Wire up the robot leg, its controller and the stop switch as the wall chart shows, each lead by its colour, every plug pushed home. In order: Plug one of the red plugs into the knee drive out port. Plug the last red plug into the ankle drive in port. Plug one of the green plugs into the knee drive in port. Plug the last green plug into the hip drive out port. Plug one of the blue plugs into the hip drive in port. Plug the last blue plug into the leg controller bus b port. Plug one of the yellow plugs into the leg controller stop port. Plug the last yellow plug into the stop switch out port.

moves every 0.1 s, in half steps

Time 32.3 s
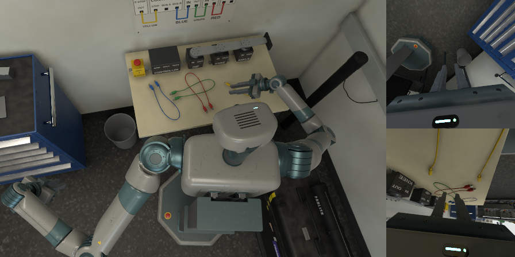C570 R577826431427565520474500404028e675790348 L374818292517594530414500551026e431770225

R526536613502544501500
R520536587502530501500
R513528558502518501500
R509518533
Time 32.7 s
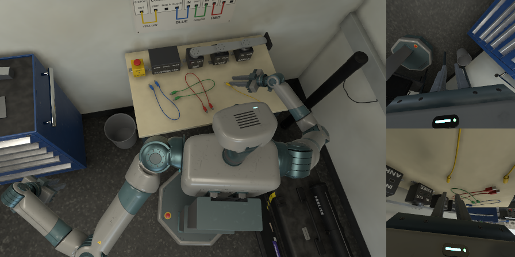C570 R580831445431564533456499410028e670793351 L374818293517594530414500551026e431770225

hold
R503502504501502498500
hold
hold
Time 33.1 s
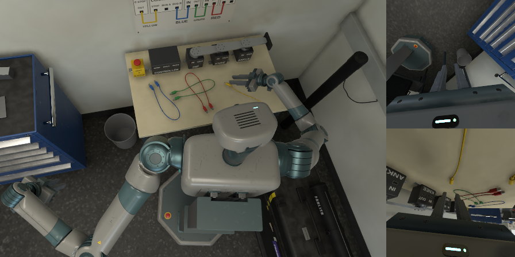C570 R580833448432564535454500411028e669793351 L374818293517594530414500551026e431770225

hold
R500510500
R496522503
R492546507500502500500
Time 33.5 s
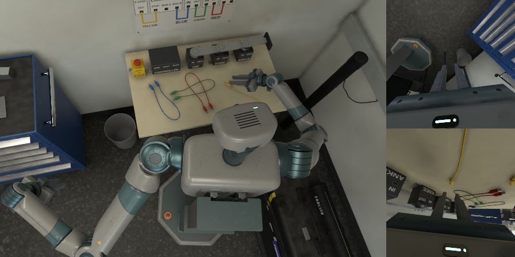C570 R580834448432565535454500411028e669794351 L374818293517594530414500551026e431770225

R488564509
R488568509
R492562507
R495544504
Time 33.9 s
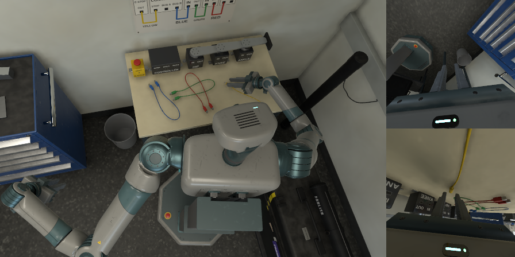C570 R578844450433565536453500412028e664797351 L374818293517594530414500551026e431770225

R498528499
R501514498
hold
hold
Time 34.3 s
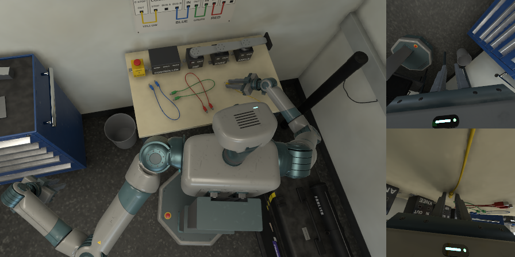C570 R578848450433565536453500412028e663799351 L374818293517594530414500551026e431770225

R501498498500500500472
hold
hold
hold
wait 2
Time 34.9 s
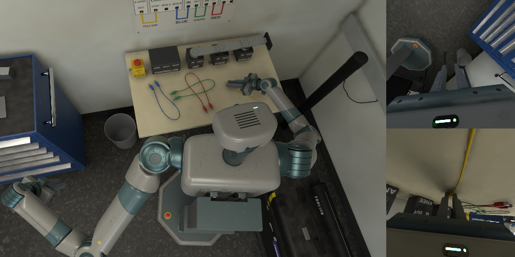C570 R578848450433565536453500412013e663799351 L374818293517594530414500551026e431770225

R501488494
R501474487500496500500
R498460467500486500500
R496452445500474500500
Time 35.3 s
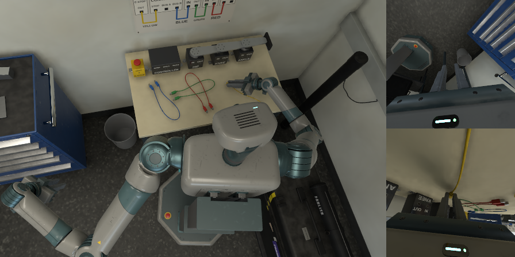C570 R578844448432565534456500410013e664798351 L374818293517594530414500551026e431770225

R494458416499458502500
R490472396499444502500
R490486382499434502500
R487496376499430502500
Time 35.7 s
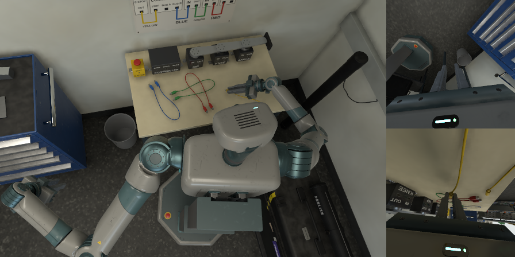C570 R576840432425565513483500401013e669794350 L374818293517594530414500551026e431770225

R490508380499434502500
R491522389499442502500
R492534415499458502500
R496538442499474502500
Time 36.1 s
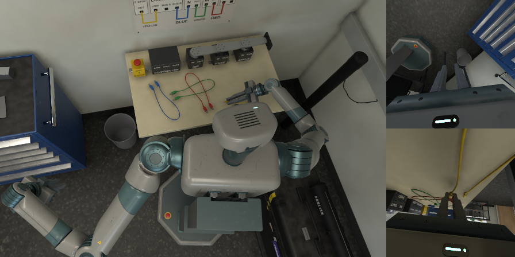C570 R575844416424565491512500401013e670794350 L374818293517594530414500551026e431770225

R497532469500486500500
R501522487500494500515
R501512494
hold
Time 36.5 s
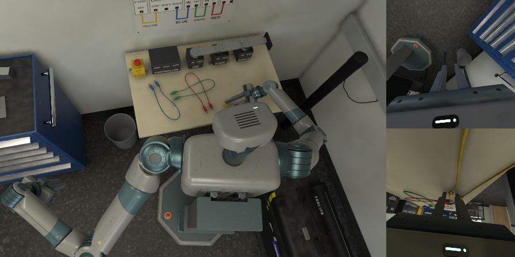C570 R574847414424564487516500401028e668795350 L374818293517594530414500551026e431770225

hold
hold
R503490499
R504476500
R507448499
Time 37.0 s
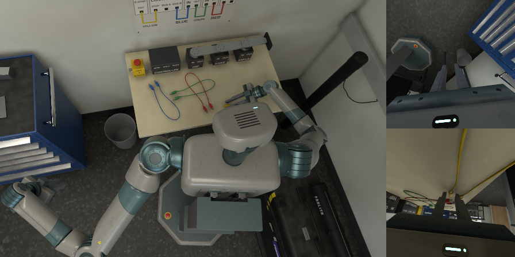C570 R575846414425564487516500401028e669795350 L374818293517594530414500551026e431770225

R512420500
R513400501
R513396501
R510414499
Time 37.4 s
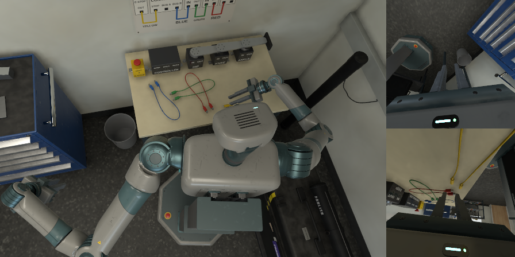C570 R576831414425565488516500401028e673790351 L374818293517594530414500551026e431770225

R507438499
R505464498
hold
R501492498
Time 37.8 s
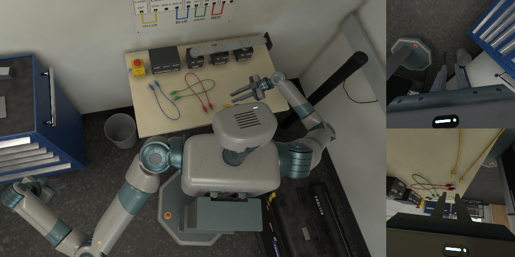C570 R577826414425565488516500401028e675787352 L374818293517594530414500551026e431770225

hold
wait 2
R499500497500506500500
R495500497500512500500
R488504493501526498500
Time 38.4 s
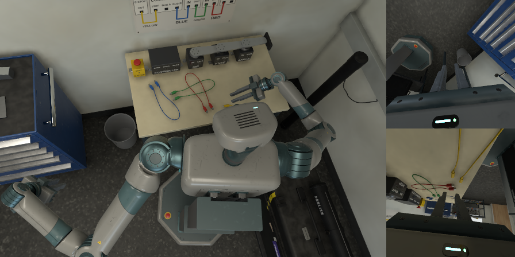C570 R577825414424565489514500401028e675787351 L374818293517594530414500551026e431770225

R480506491501540498500
R475510488501554498500
R470508488501564498500
R467508489501568498500
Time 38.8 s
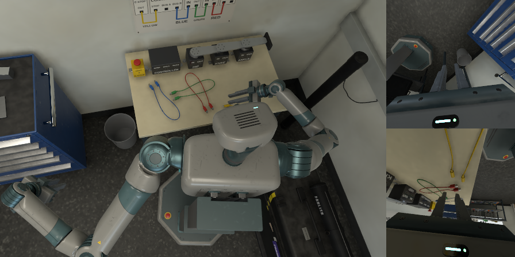C570 R573827413425566508489500401028e678790343 L374818293517594530414500551026e431770225

R464506487501570498497
R463506488500570500500
R463506488500570500500
R460508489500572500500e402604425
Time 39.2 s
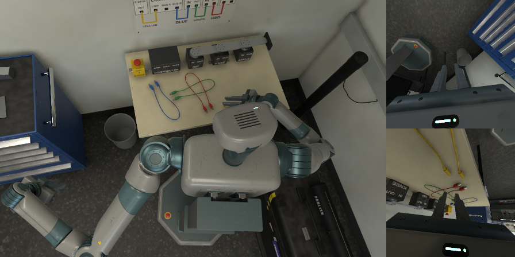C570 R567829411434567535453500412025e675798333 L374818292517594530414500551026e431770225

R455510486500572500500e372616421
R449512485500570500500e344616422
R446516486501564498500
R454514488499550497500
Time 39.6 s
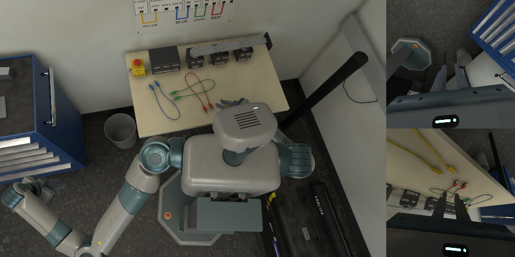C570 R559831409451567556425500434025e654816321 L374818292517594530414500551026e431769225

R465510489499536497500
R481506494
R491504495500510500500
hold
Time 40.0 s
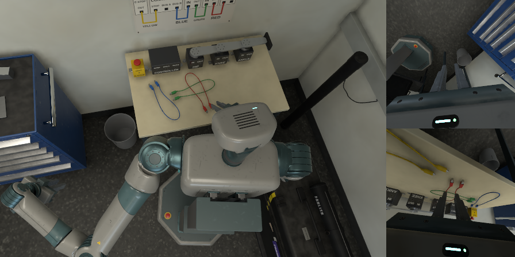C570 R555832407461568562415500447025e640822316 L374818292517594530414500551026e432769225

hold
hold
hold
R501510503
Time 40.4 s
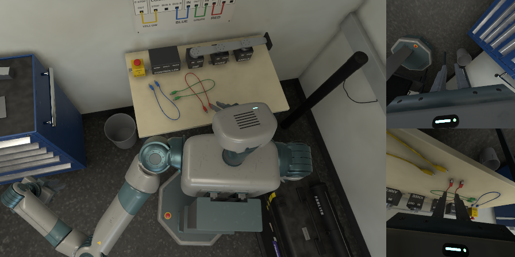C570 R554833407461568563415500447025e640823315 L374818292517594530414500551026e432769225

R500524504
R500548509500498500500
R498566512
R498570512
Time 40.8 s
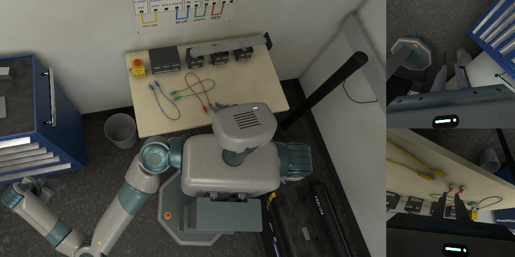C570 R554840409461568562416500446025e640823314 L374818292517594530414500551026e432769225

R497562510500498500500
R498544503
R499528502
R501516498
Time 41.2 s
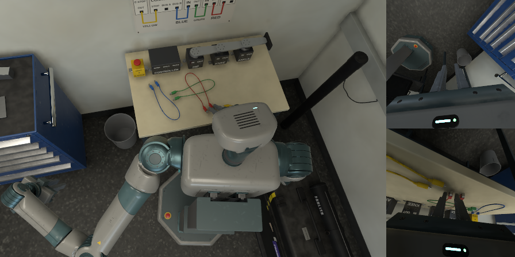C570 R553847410460568562416500446025e640823312 L374818292517594530414500551026e432769225

hold
hold
R502500501500500500475
hold
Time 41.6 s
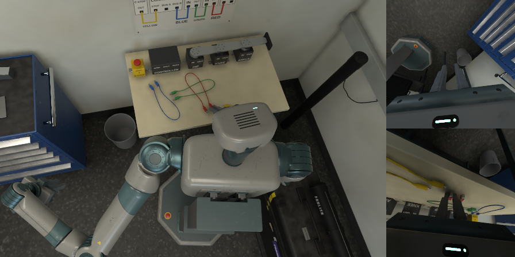C570 R553848410460568562416500446012e640823311 L374818292517594530414500551026e432769225

hold
hold
hold
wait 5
R502488501 L510498506501502498500
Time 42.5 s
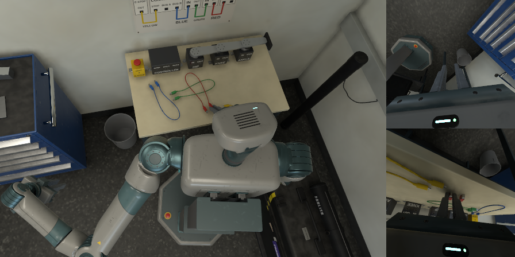C570 R553848410460568562416500446012e640823312 L374818292517594530414500551026e432769225

R502476501500498500500 L523496515501504498500
R503456504503492495500 L548496536501508494500
R502442505510486487500 L573494557502512492500
R501438510517474478500 L595494576504516489500
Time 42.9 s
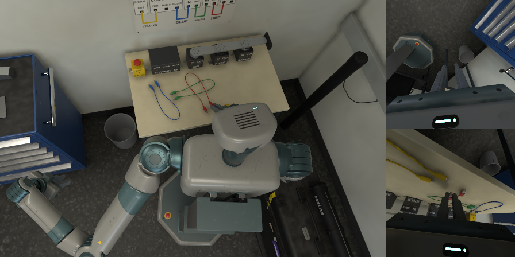C570 R553843410460568562418503443012e641822315 L380818297520593530416501554026e432770226

R501444514527464469500 L610492587505520487500
R502452517534456464500 L616494592505520487500
R499460518538452462500 L619492594506520485500e490534531
R499464518542450462500 L621492595506520485500e486536538
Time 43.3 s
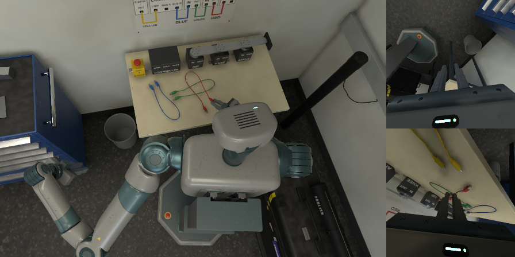C570 R553834413459564564437531429012e648818325 L399817313531591529423506563026e431774229

R499464518545448465500 L623492595504520484500e480536544
R497464517549446470500 L623492596504520484500
R499464518551446474500 L623492596504520484500
R499464518554448478500 L621492595504520484500
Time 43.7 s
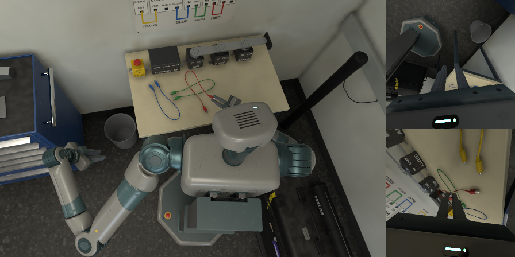C570 R552828416450554567466559427012e658810332 L418816328541587527431510571026e427780236

R500464516555448480500 L621492595504520484500
R498464515557448484500 L622492594502520485500
R498464515557448488500 L622492594502520485500e455536589
R498466515555450492500 L621490595502520485500e453536600
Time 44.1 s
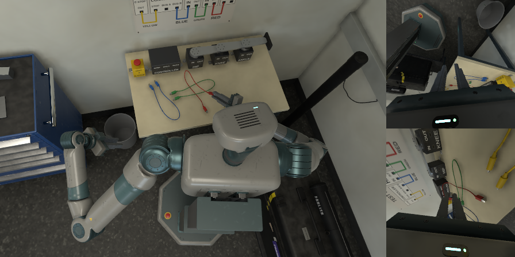C570 R552823419436539566491582443012e670801335 L437815343550584523440515578026e420785247

R500470512550454496500 L621492595502518485500e455538608
R501474510539464499500 L619492594500518484500e457534618
R502482505528474500500 L619492594500518484500e460534624
L619490594500518484500e466532634
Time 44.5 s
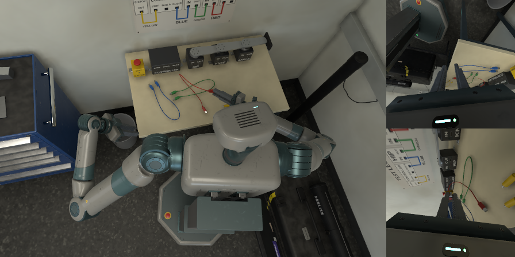C570 R552819421424527559501592461012e676794339 L455815359559579517450520584026e413790265

L619492594500518484500e473534641
L619492594500518484500e486534648
L619492594499518486500e499538653
L618490596499516486500e515540657
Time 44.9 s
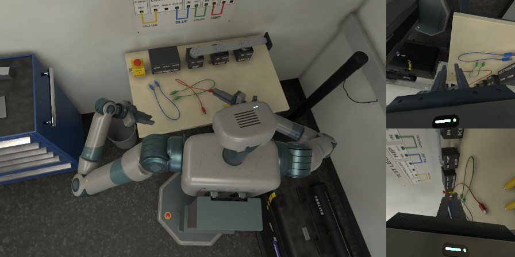C570 R552819421423526558502593462012e677793340 L472814372566575511459524588026e410795288

L618492596499516486503e531544657
L620492597499516486500e547544657
L620492597499516486500e561544656
L621492595496516486500e574540654
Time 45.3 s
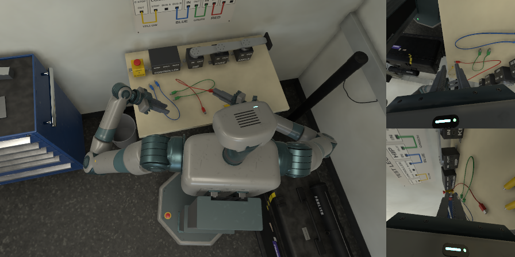C570 R552819421423526558502593462012e677793340 L492813389573569502471528591029e416802313

L621492595496516486500e586534649
L621492595496516486500e593528644
L620492597496516486500e599520638
L621492595496516486500e604512634
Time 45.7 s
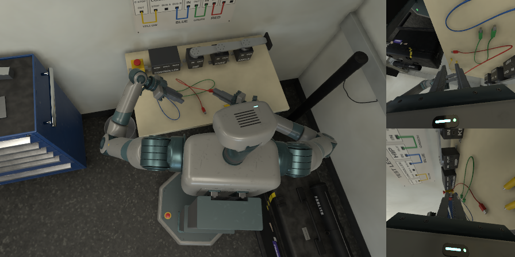C570 R552819421423526558502593462012e677793340 L511812404577563493482533593029e429807336

L621492595495516488500e605502628
L617494589495514488500e605496616
L613500580496514491500
L602510560498510492500
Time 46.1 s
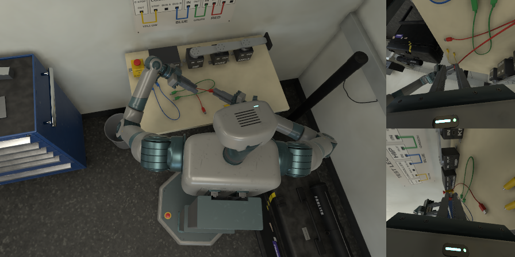C570 R552819421423526558502593462012e677793339 L529812418580557484492537593029e445807355

L587518537498506495500
L562520516
L541516505
hold
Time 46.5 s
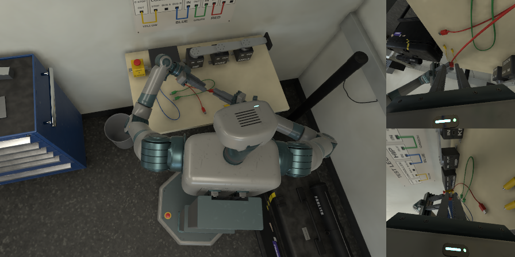C570 R552819421423526558502593462012e677793339 L540815422581556482495538592029e454808360

L508504498
hold
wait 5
R497496498 L497498498
hold
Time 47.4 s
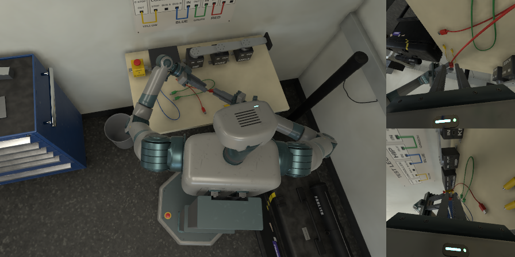C570 R552819421423526558502593462012e677793339 L540815422581556483494537593029e455808360

hold
R497498496
hold
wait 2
L505502496
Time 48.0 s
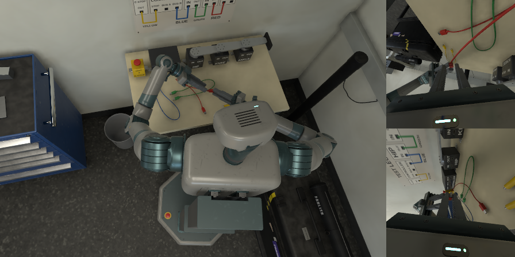C570 R552819421423526558502593462012e677793340 L540815422581556483494537593029e455808360

L512508495
L525518493
L534526492
L537528491
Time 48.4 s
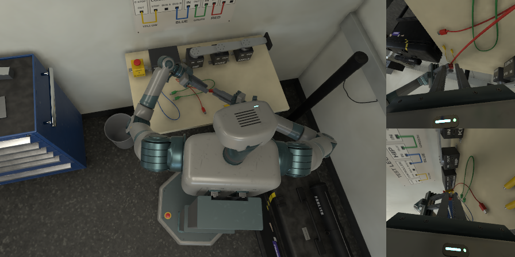C570 R552819421423526558502593462012e677793339 L543817421581556482494537593029e456809360

L534526492500502500500
L525518491
L517512494
L509504496500500500500
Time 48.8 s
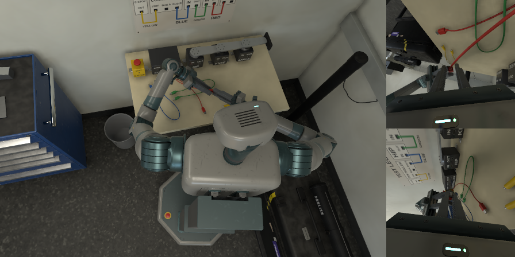C570 R552819421423526558502593462012e677793340 L548821420581556482495538592029e460810359

hold
hold
L499498497500500500472
hold
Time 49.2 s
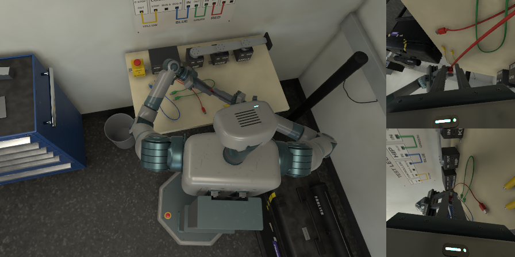C570 R552819421423526558502593462012e677793340 L548821420581556482495538592021e460810359

hold
hold
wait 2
R498498499502500501512
hold
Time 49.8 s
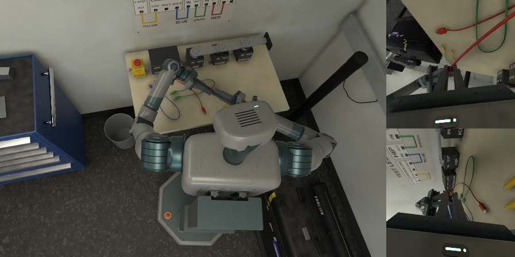C570 R552819421423525558502593462024e677793339 L548821420581556481495538592015e460810359

R499498497
R499498497500500500500
R504496493
R513494489
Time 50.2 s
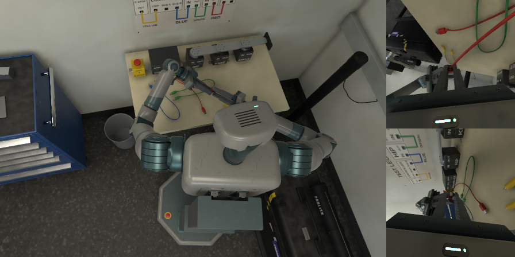C570 R552819421423525558502593463024e677793339 L548821420581556482495538592015e460810359

R533488477498502499500
R563482466496506500500
R592476467489514499500
R616476478481524501500
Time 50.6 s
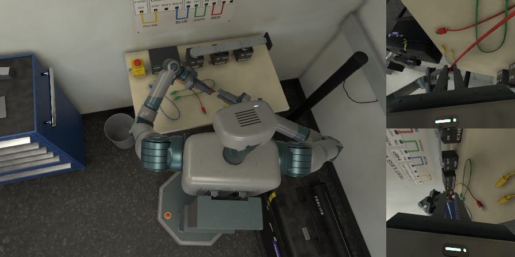C570 R560817417425527560501592460024e683789333 L548821420581556481495538592015e460810359

R607480489478526502500 Le491494504
R573488497 Le465480513
Le442466522
Le427454528
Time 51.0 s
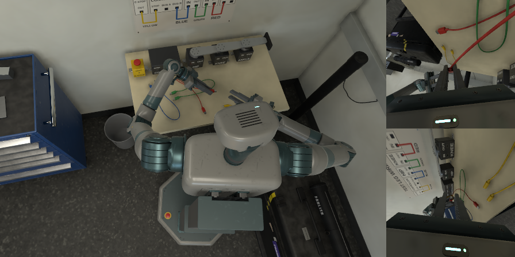C570 R574815416431532565496588452024e691783326 L549821420581556482495538592015e456808360

Le423448530
Le427442532
Le430438534
Le437436535
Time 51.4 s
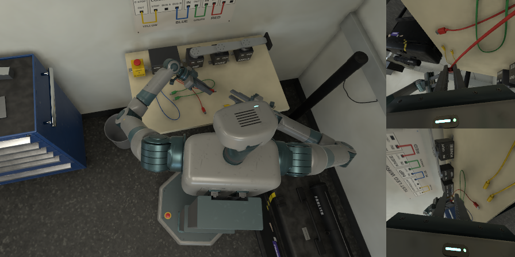C570 R574815416431532565495588452024e691783326 L548821420581556482495538592015e444800365

Le443434537
Le447432537
Le453430538
Le459430537
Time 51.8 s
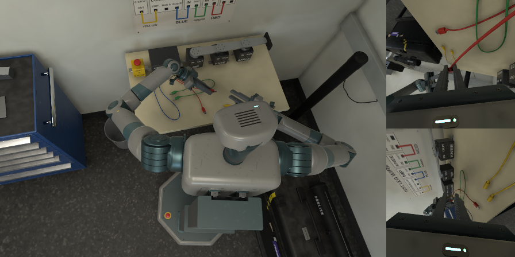C570 R574815416431532565495588452024e691783326 L548821420581556482495538592015e435789371

Le463430537
R507496499498504499500 L498500499500498500500e470434533
R546494508487516502500 L500500504502494501500e478452522
R592488515475532504500 L505504512503486499500e485474510
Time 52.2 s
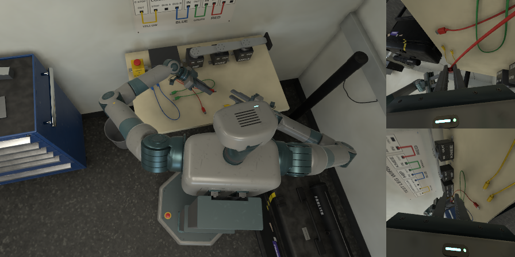C570 R575814417433533566494587451024e691782325 L548822420581556482494538592015e430779376

R628486521466542508500 L514508524506472501500e489492496
R640484524462548511500 L522514538510458503500
R634486523465546513500 L528518548511448504500
R621486522470542513500 L531518554514442503500
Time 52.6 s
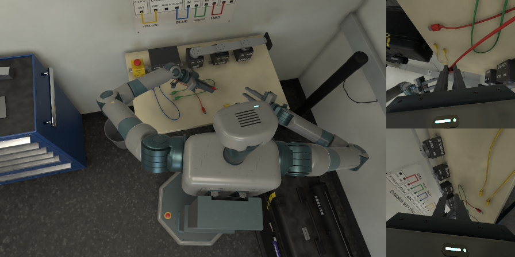C570 R596812420447544573477575438024e698773320 L551824426582558500476534591015e428778375

R596488517476534510500 L534516554514442503500
R568490513483524506500 L535514552514442503500
R544494507488516505500 L535514552512442502500
R526496503 L537516557513438505500
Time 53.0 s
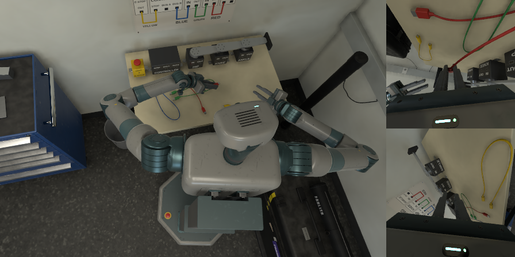C570 R608811423456549575464567435024e702766318 L556827433577559525452528583015e432784373

L537516564514432508500
L538518572513426510500
L537520573512422511500
L534522574511420513500
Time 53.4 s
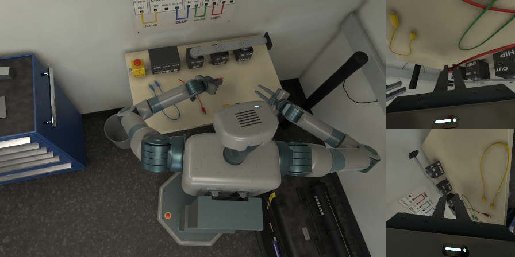C570 R610811423457550575462565435024e703765317 L563831445558560556422520560015e450801366

L533522571510422515500e692574473
L534522570507422516500e701550485
L534522570506422517500e706524497
L536522566504424518500
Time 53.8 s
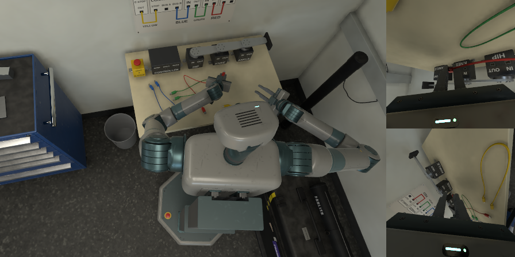C570 R610811423457550575462565435024e703765317 L569835456526560576404511524015e480811363

L537522564502426517500
L532520562500432516500
L524520559499442513500
L514518553499460511500
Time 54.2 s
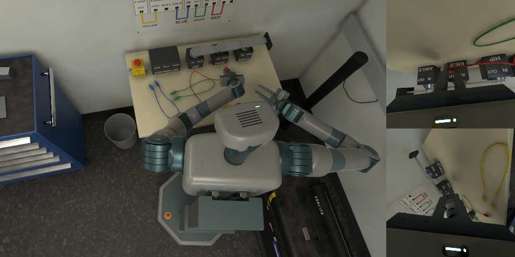C570 R611811423457550575462565435024e702765317 L575839468492560579401503488015e510806366

L501518547499476506500e572442538
R497496498 L495514534e531456538
L491510525e508468534
Le503480523
